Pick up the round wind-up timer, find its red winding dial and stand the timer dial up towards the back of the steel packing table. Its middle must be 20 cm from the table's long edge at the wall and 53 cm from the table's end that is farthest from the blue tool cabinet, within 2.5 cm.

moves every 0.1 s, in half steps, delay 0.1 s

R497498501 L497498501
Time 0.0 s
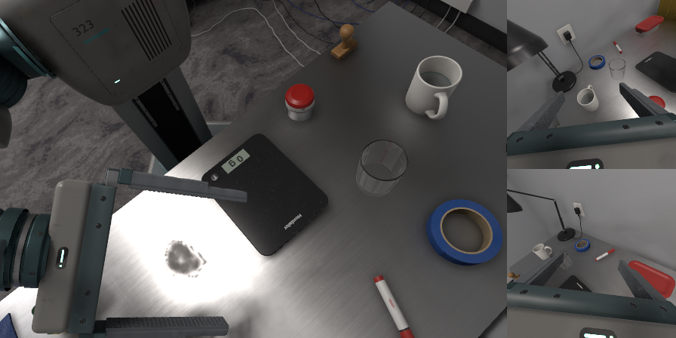C564 R482591265586552502481535408128e365613241 L551598373528561426404515476128e548614484

R505502511
R519508525497500501500
R538516550496498502500
R557524573493498503500
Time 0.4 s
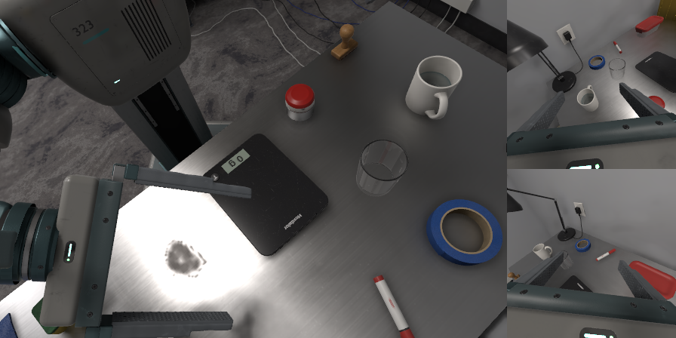C564 R485593269585552501481534408128e369613241 L551598373528561426404515476128e548614484

R567530594491498503500
R568534607489498502500
R560536614488496504500
R553536618488496504500
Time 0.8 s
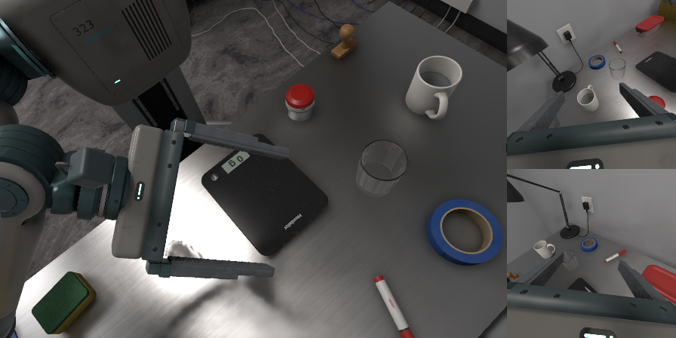C564 R497599286584554499481528406128e388613243 L552598373528561426404515476128e548614484

R543538621487496505500
R536538624487496505500
R528540626487496505500
R521540626487496505476
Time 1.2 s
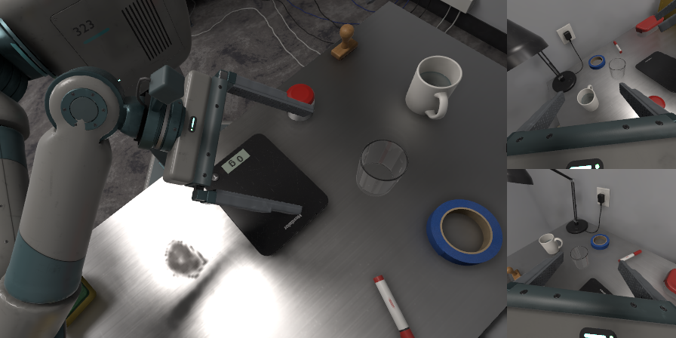C564 R504606306582557497483520404128e409612249 L551598373528561426404515476128e548614484

R513544627487496505500
R505546627486496507500e617484563
R500546628487496505500e608458562
R494546626487496505500e599424558
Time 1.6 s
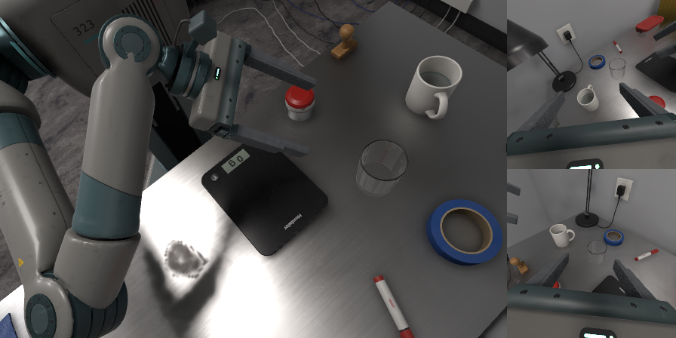C564 R506615331580559493484510402104e429609259 L552598373528561426404515476128e548613484

R486550624487496505500e592396560
R480556622488496507500e592382575
R476562614489496505500e586382583
R471568603491496506500e581404591
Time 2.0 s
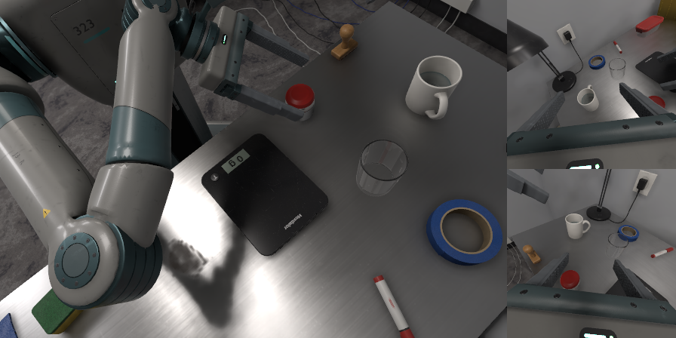C564 R504623349579560491486503401104e446590272 L551598373528561426404515476128e548613484

R472566580e563428582
R478558553496498502500e546466560
R485542529e526494532
Re511502515
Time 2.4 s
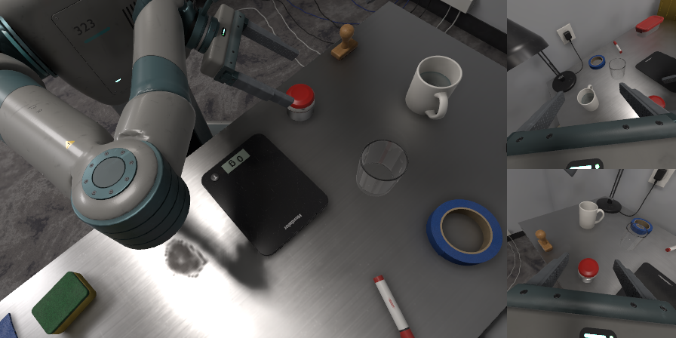C564 R501633360579561490487500401104e455582284 L552598373528561426404515476128e548613484

hold
hold
hold
hold
hold
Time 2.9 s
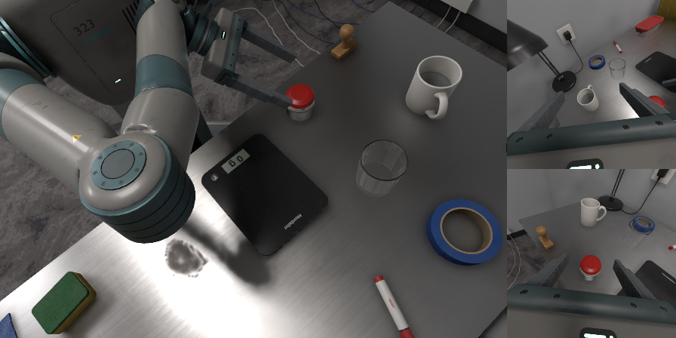C564 R501634361578561490487500401104e456582284 L551598373528561426404515476128e548613484

R496498499
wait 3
R501512498
R509526497
R519548494499500502500
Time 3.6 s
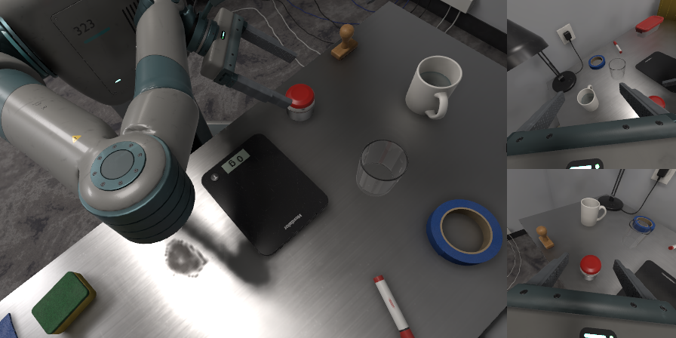C564 R501635361578561490487500401104e456583284 L551598373528561426404515476128e548613484

R524560492
R524568492
R521566495e498548492
R517558497e499538494
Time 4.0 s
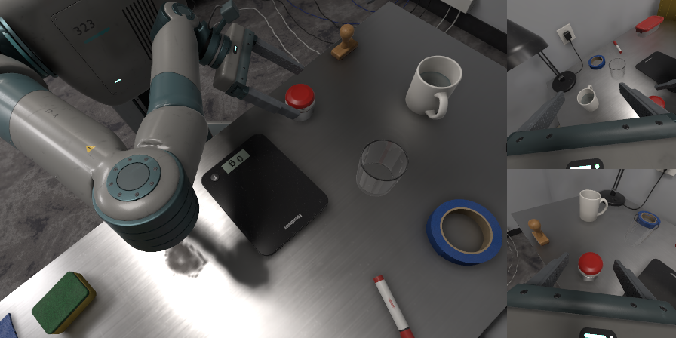C564 R505646359578562489487499401104e456591283 L552598373528561426404515476128e548613484

R512546496e499528497
R508534498
R506522499
hold
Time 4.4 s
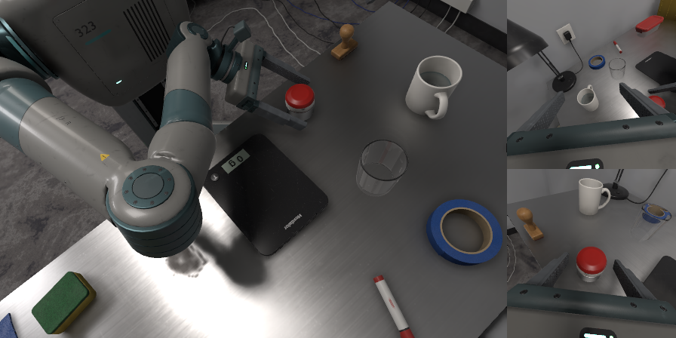C564 R508654359578562489487499401104e456596283 L551598373528561426404515476128e548613484

hold
R497500501
R497500501502500501460
R497500501502500501460
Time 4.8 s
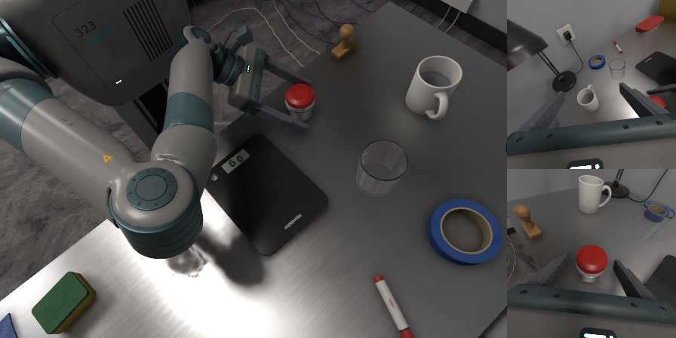C564 R508655359578562490487500401100e455596283 L551598373528561426404515476128e548613484

R497498501500500500460
R497498501500500500460
R497498501500500500490
R497498501500500500490
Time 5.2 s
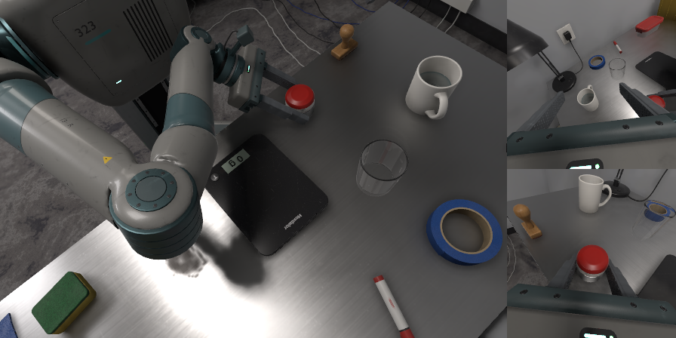C564 R508655359578562490487500401061e455596283 L551598373528561426404515476128e548613484

R497498501500500500490
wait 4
R497480498
R495464489
R495442465e470456465
R494434438499504497500e453442444
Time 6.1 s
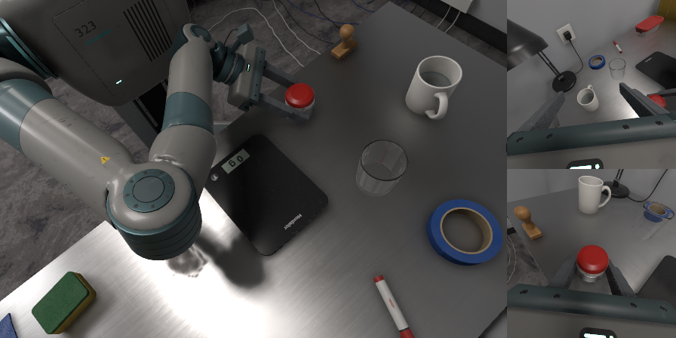C564 R508652358577563490487500401061e454593281 L552598373528561426404515476128e548613484

R496438403499508497500e430446426
R498452382501512498500e413458414
R502472366500516500500e404474413
R507482362500518500500e404482420
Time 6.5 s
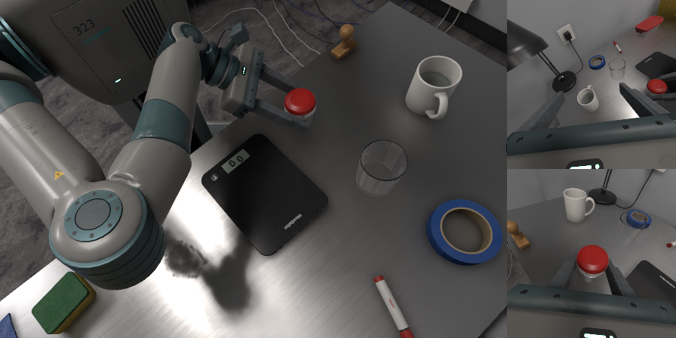C564 R508643342577562486483500402061e440585267 L551598373528561426404515476128e548613484

R515490360498520499500e411490432
R521494362500522500500e417494441
R527496364498522499500e424498448
R534496366500522500500e435498461
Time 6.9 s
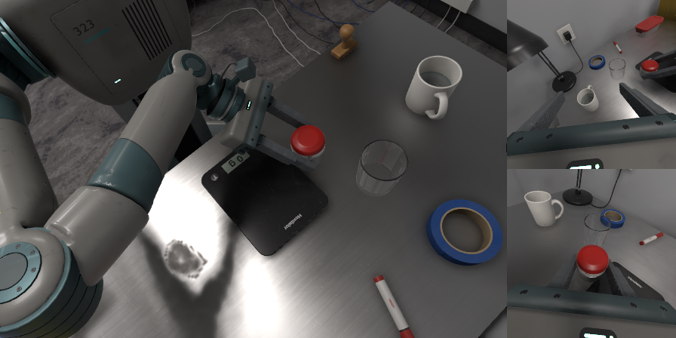C564 R512642315575562476470500405061e426584256 L551598373528561426404515476128e548614484

R541498368498520499500e447504468
R549502371499520497500e460506477
R554510377499518497500e471514483
R554520385501516498500e481518489
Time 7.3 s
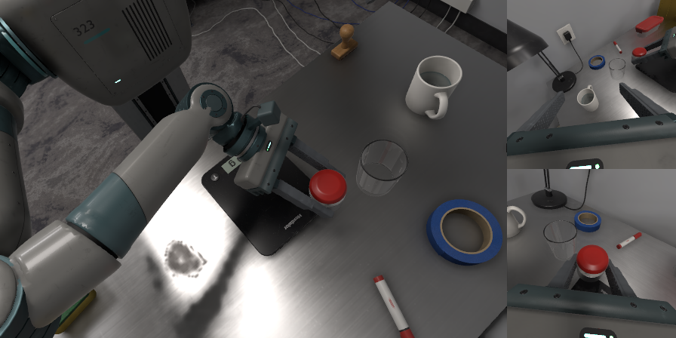C564 R519642295572562469460500408061e418584252 L551598373528561426404515476128e548614484

R548534405500510500500
R538544427500506500500
R525544456
R513538477
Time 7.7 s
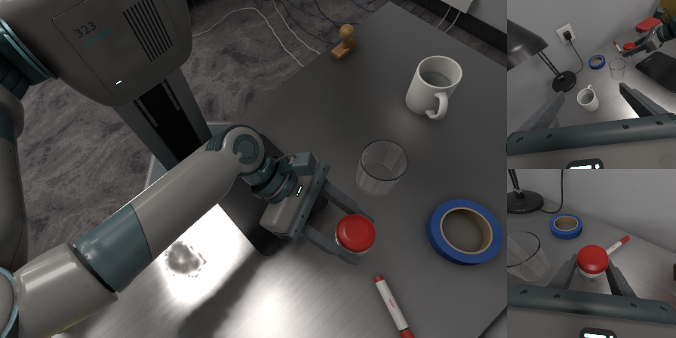C564 R527648279569563464454500411061e416590250 L552598373528561426404515476128e548613484

R503524495
hold
hold
hold
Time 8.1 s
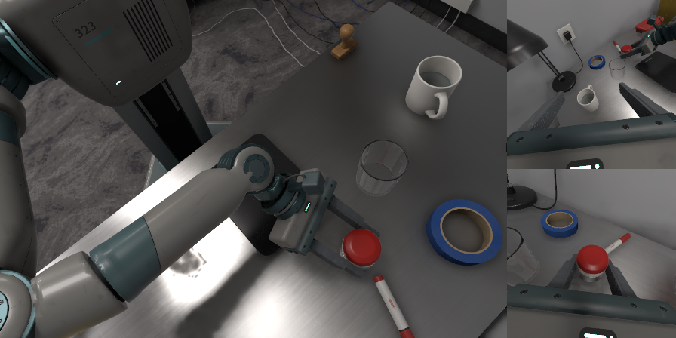C564 R529653277570562464454500411061e416592250 L551598373528561426404515476128e548613484

R497498501
hold
R497500501
R497502501
R497506501
R497508501
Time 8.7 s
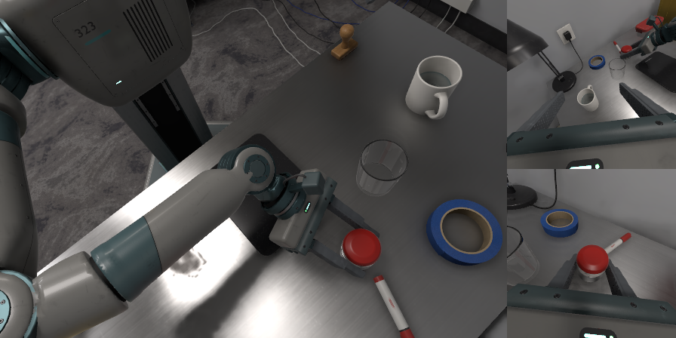C564 R529653277570562464454500411061e416593250 L551598373528561426404515476128e548613484

R497510501e506506502
R497508501e507502505
R497508501
R497508501
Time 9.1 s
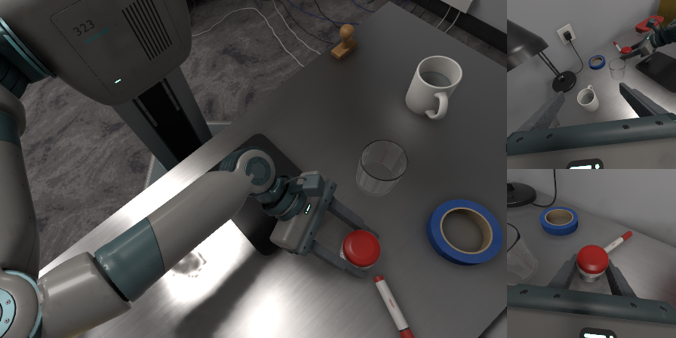C564 R529655277570562464454500411061e417594251 L551598373528561426404515476128e548614484

R497498501
hold
hold
hold
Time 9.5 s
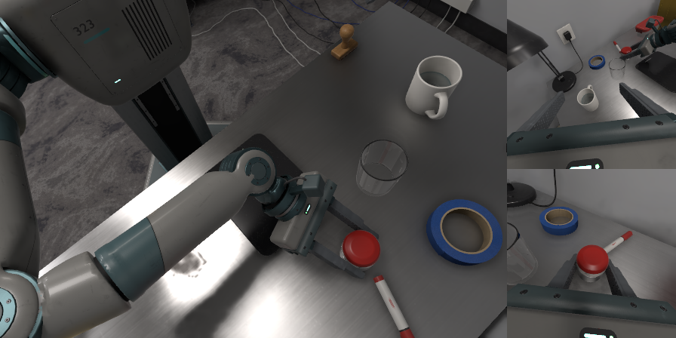C564 R529655277570562464454500411061e417594251 L551598373528561426404515476128e548614484

hold
hold
R497498501500500500535
hold
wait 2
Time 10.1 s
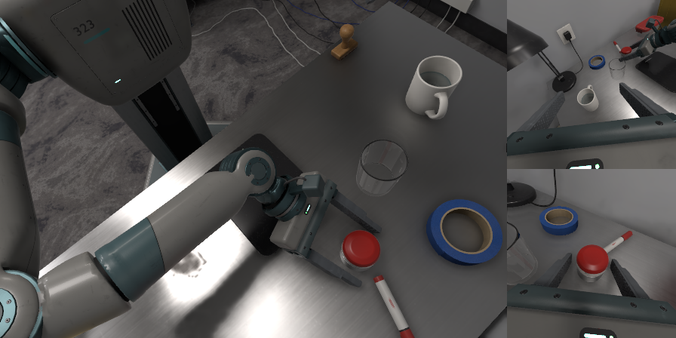C564 R529655277570562464454500411096e417594251 L551598373528561426404515476128e548614484

R496496502
R489488505
R478476511
R462456517
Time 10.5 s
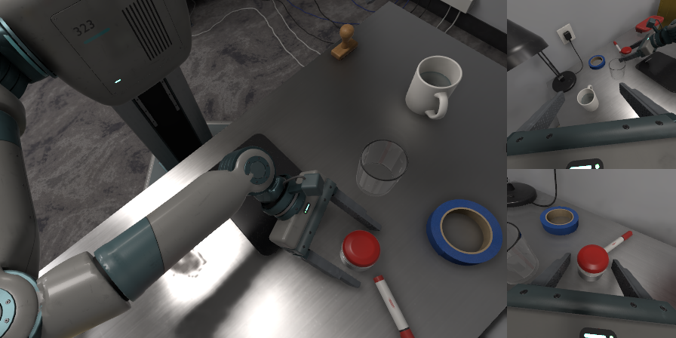C564 R528654278570562464454500411096e416593250 L552598373528561426404515476128e548614484

R447438524
R436418529e472442491
R431404533502500501500e472422495
R433398534502500504500
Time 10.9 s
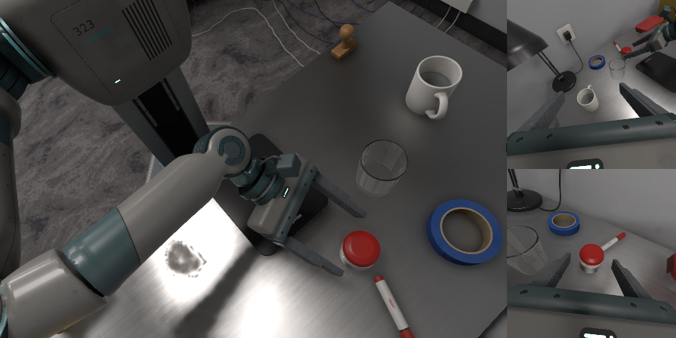C564 R518642283570562464454500411096e411584249 L551598373528561426404515476128e548614484

R437400532
R449414526501500506500
R462432520502500504500
R476458510
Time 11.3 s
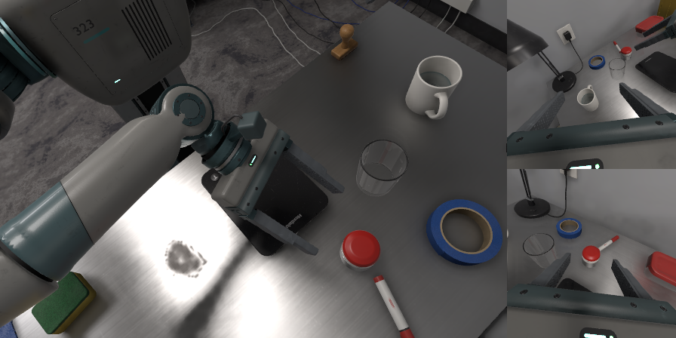C564 R509627287568564465454500411096e407573249 L551598373528561426404515476128e548614484

hold
R494492501
hold
hold
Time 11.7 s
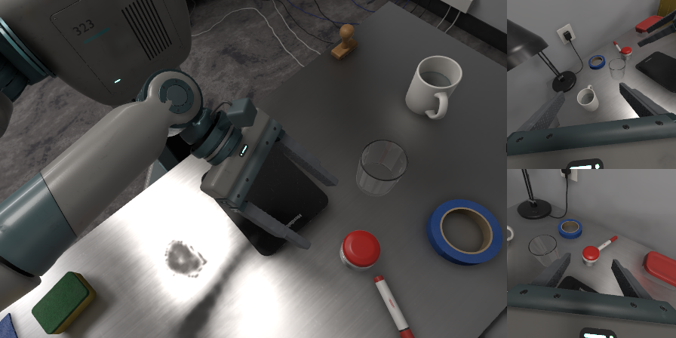C564 R508624288568565465454500411096e406571249 L551598373528561426404515476128e548614484

hold
hold
hold
hold
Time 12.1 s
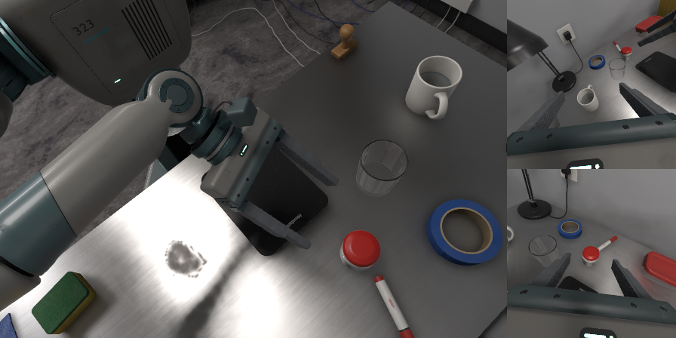C564 R508624288568565465454500411096e406571249 L551598373528561426404515476128e548614484

hold
hold
hold
hold
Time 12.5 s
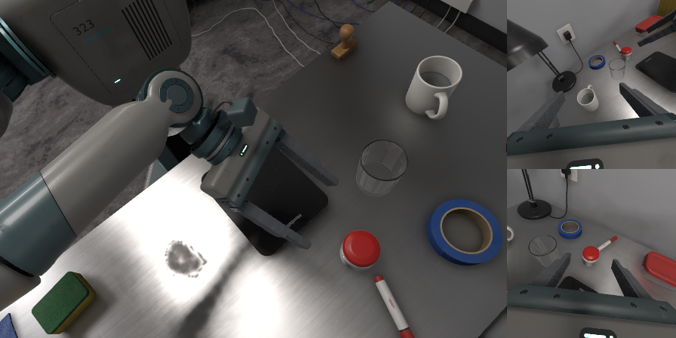C564 R508624288568565465454500411096e406571249 L551598373528561426404515476128e548614484

done
